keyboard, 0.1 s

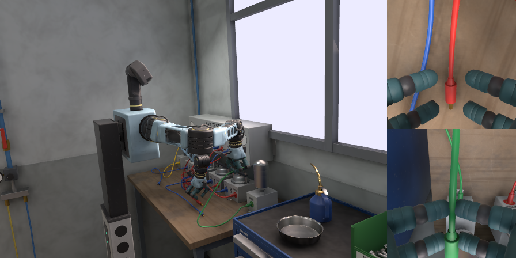R 172 455 1308, 4 100 2, -46 0 89, 1, tips 19 -8 107, 19 9 107, -19 12 106, -19 -12 106. L -29 639 1508, -18 96 19, 73 0 68, 24, tips 19 20 109, 19 -20 109, -19 -20 109, -19 20 109. Base. Camera 674, -1 17 99, 100 7 0

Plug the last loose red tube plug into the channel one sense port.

R> x1 L> a1 f6 w1 x1
